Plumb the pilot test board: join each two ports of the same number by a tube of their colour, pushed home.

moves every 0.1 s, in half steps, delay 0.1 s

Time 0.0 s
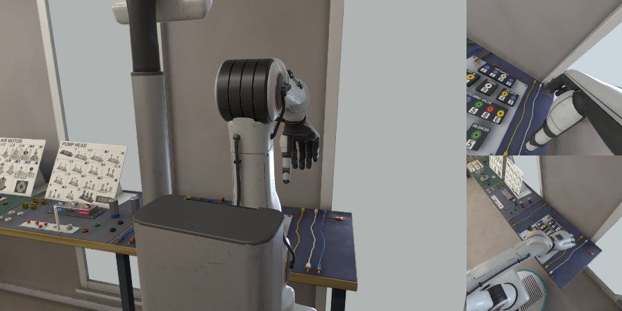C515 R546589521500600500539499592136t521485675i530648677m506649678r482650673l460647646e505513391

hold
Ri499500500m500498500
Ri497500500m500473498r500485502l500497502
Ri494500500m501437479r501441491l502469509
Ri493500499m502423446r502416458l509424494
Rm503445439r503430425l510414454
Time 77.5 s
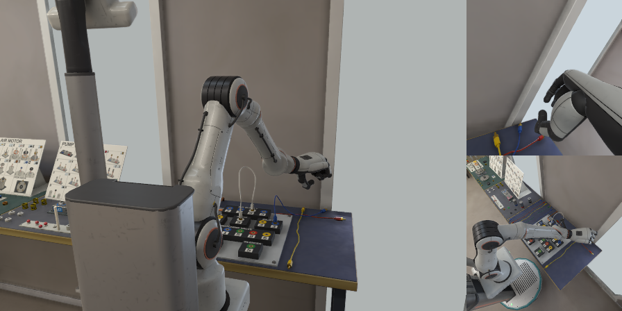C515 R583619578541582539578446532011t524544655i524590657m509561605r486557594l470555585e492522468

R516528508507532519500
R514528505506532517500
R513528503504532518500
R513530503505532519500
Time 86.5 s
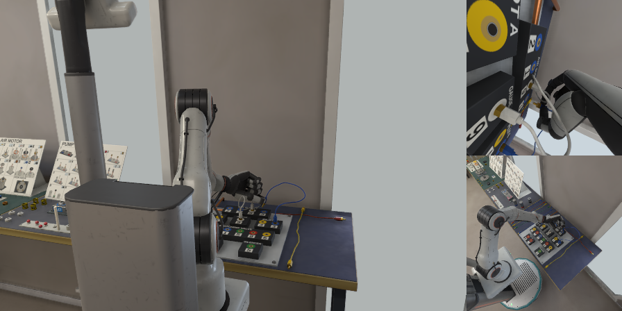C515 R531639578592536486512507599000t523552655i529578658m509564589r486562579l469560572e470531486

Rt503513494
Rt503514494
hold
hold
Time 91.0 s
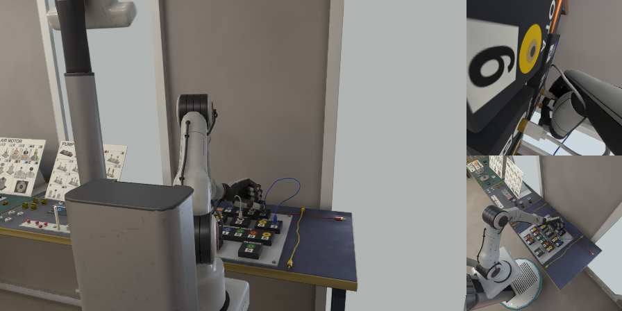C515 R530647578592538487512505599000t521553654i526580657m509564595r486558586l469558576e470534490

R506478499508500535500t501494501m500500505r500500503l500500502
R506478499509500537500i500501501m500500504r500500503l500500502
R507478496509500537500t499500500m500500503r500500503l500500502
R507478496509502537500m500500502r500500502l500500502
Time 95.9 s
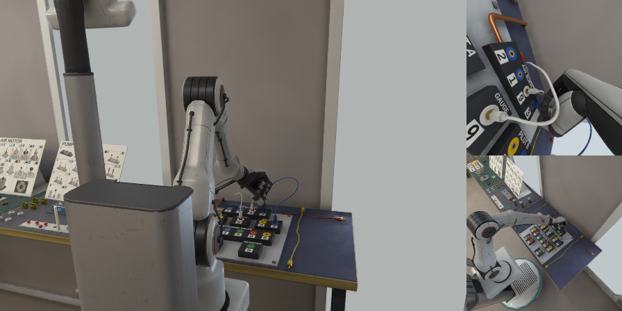C515 R530644578561579494511499599000t525558654i527574656m510564589r486561579l469559572e478522472

R501502496t501502496i501499496m499500506r500499506l501497508
R499496496t499488501i498514500m499499513r500495510l501498508
R486490495t499485501i498517501m499499508r500497511l501498509
R472476494500502498500t499484502i497517502m500500504
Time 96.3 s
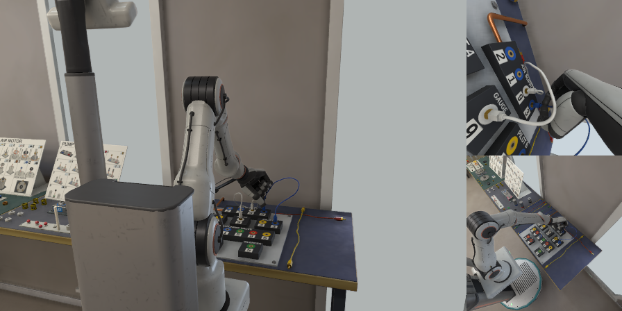C515 R530643577561579493511500599000t525552653i526581655m509563599r486557588l469557580e478522471

R474450496501506498500t500494501i499506501m500500503r500500503l501499504
R481428498500512500500i500500501r500500502
R489412498500516500500t500502500i500497500m500500503
R490404500500520500500m500500503
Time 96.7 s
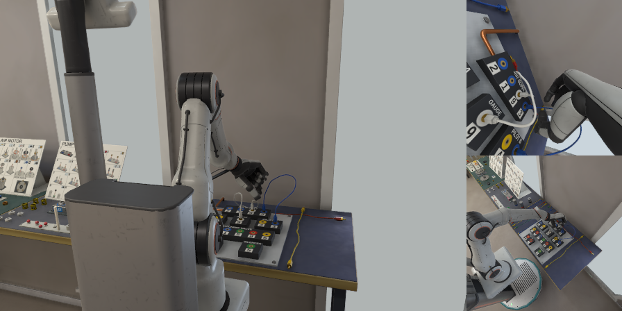C515 R525631577561579490517499598013t524542655i525591657m509562603r486557593l470555585e475519467

R492400500498522500500
R494400499498522500500
R494400499498522500500m500500501
R494404499498522500500
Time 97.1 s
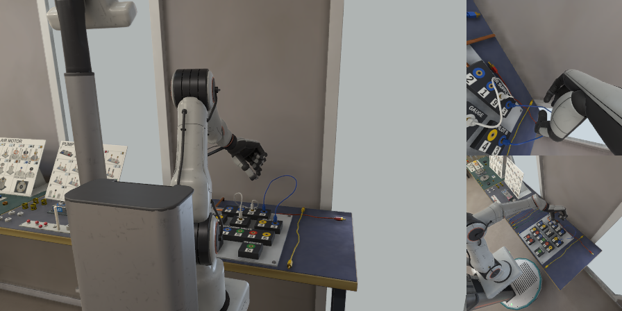C515 R523611577558579481532499595012t524543654i525590657m509562605r486557594l470555585e473517461

R494414499498518500500
R496430499500516498500
R498460499500510498500
R500486498
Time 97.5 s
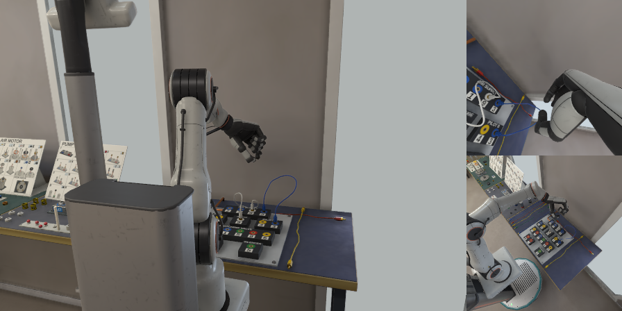C515 R522594576556579474544499590011t524544654i525590657m509562605r486557594l470555585e472517461

hold
hold
hold
B499505500
B498513500
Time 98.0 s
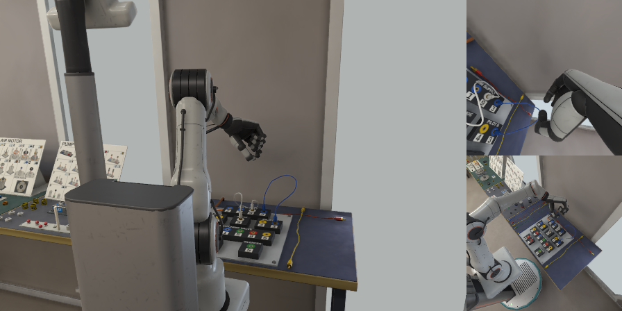C515 R522594576556579473544500590011t524544654i525590657m509562605r486557594l470555585e472517461

B497523500
B495533500
B494541500
B493549500
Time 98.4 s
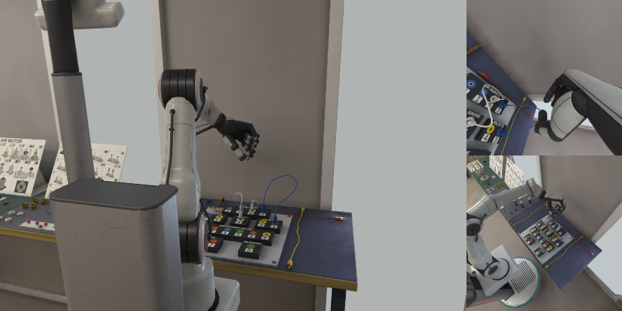C515 R513594578555579473544500590011t524544654i525590657m509562605r486557594l470555585e463517463

B492555500
B491560500
B491564500
B490566500
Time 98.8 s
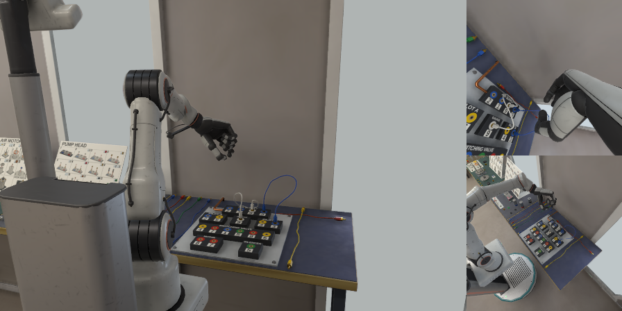C515 R489594581555579473544500590011t524544654i525590657m509562605r486557594l470555585e440517466

B490568500
B490569500
B490567500
B491563500
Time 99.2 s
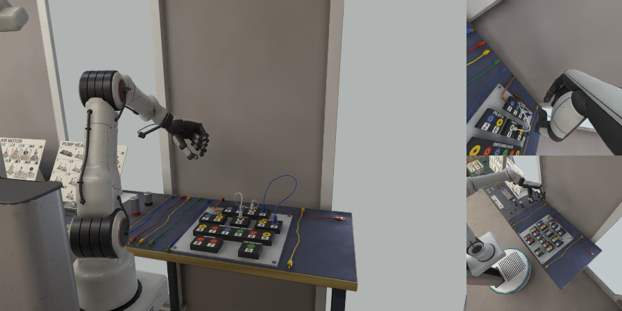C515 R460594585556579473544500590011t524544654i525590657m509562605r486557594l470555585e411517471

B492558500
B493552500
B493547500
R501498498 B494539500
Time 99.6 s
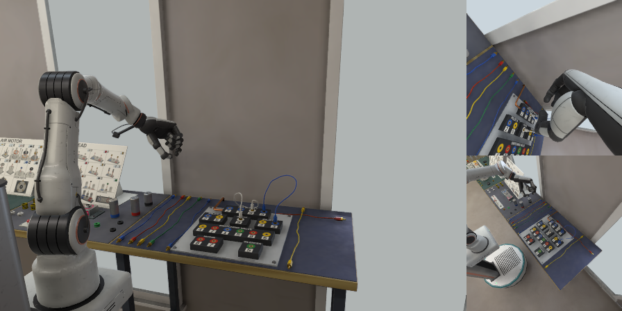C515 R434594589556578473544500590011t524544654i525590657m509562605r486557594l470555585e385517474

B495529500
B497520500
B499511500
hold
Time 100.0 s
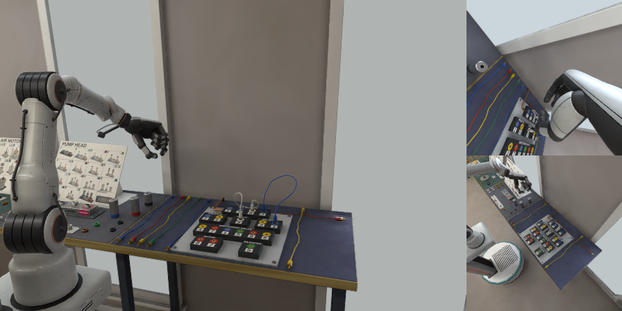C515 R421594591556578473544500590011t524544654i525590657m509562605r486557594l470555585e371517476

hold
hold
hold
hold
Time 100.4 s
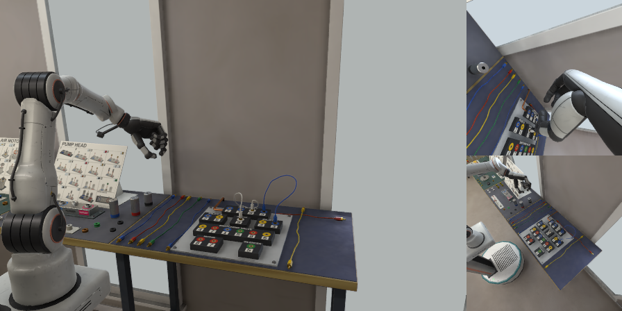C515 R420594592556578473544500590011t524544654i525590657m509562605r486557594l470555585e371517477

hold
hold
R512512505507508504500
R524528513514516509500
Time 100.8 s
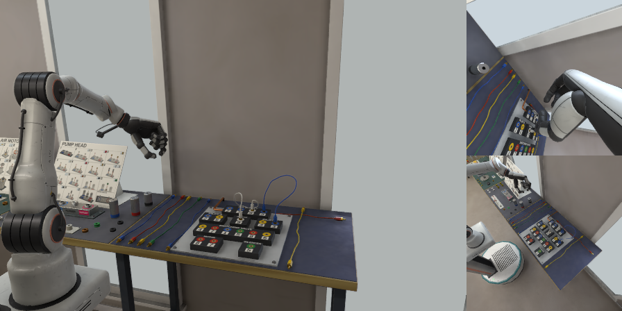C515 R420594592555579473545499589011t524544654i525590657m509562605r486557594l470555585e371517477

R533542519519520512500
R536544520522522513500
R536544522524524515500
R534544523524522515500
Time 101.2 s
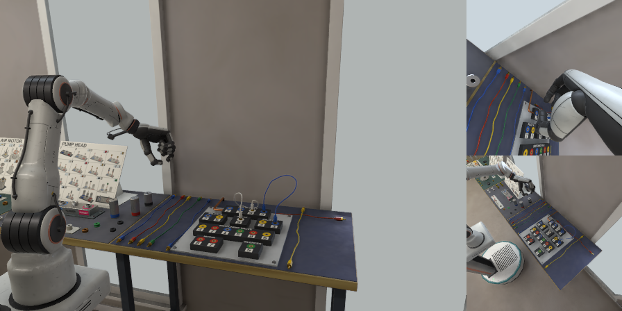C515 R426603597543587477559492580011t524544654i525590657m509562605r486557594l470555585e373519482

R536544520524522513500
R534544521524524513500
R534546521524524513500
R534548523524522513500
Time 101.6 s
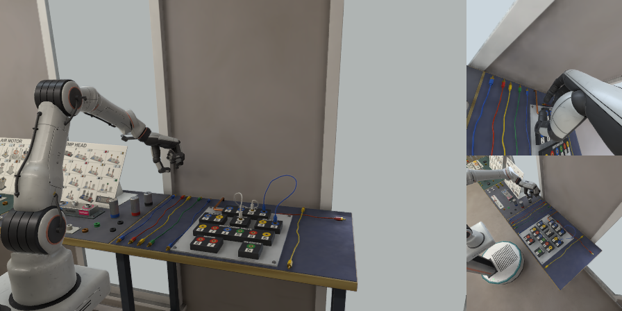C515 R433614603530594486574487566011t524544654i525590657m509562605r486557594l470555585e376523488

R536548520526522512500
R536550520526522512500
R534550521524524513500
R534548523524524513500
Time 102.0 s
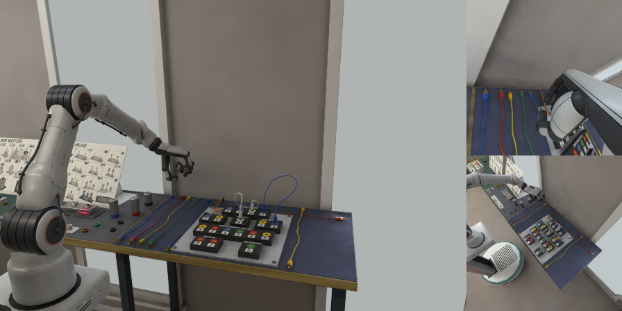C515 R440625608519598499585485550011t524544654i525590657m509562605r486557594l470555585e380527494

R534546521524522513500
R534544521524522513500
R534542521524524513500
R534540521524524513500
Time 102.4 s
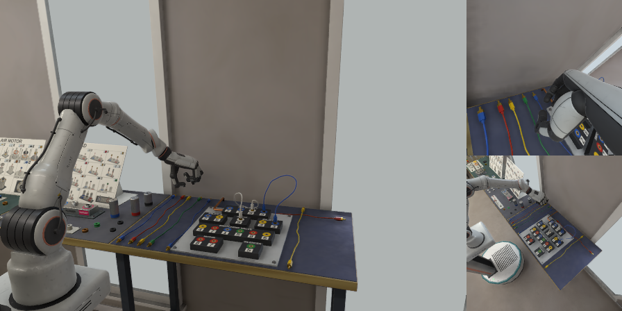C515 R447636614509599513594487531011t524544654i525590657m509562605r486557594l470555585e385532501

R532536521524524513500
R531538519524522513500
R525538517521518510500
R518536508514514507500
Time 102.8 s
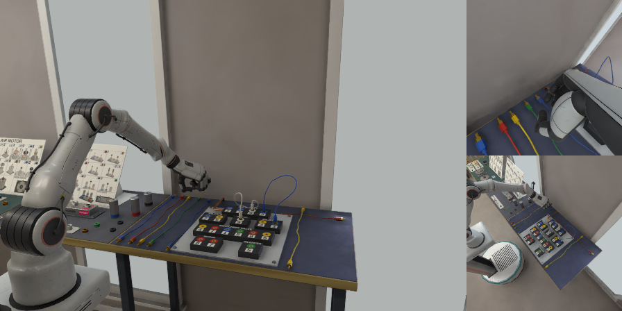C515 R453645620503596528599493513011t524544654i525590657m509562605r486557594l470555585e389538506

R507522504
R502506500
hold
hold
